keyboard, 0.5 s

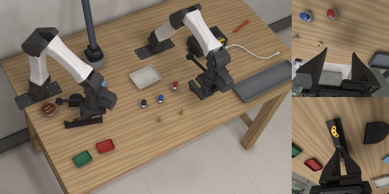R -111 1544 929, -1 100 1, -21 -1 98, 13. L 374 1470 1073, -3 100 4, 86 0 50, 75. Camera 1583, 8 82 56, 99 -10 0

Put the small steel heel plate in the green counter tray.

R> a1 r9 s3 x3
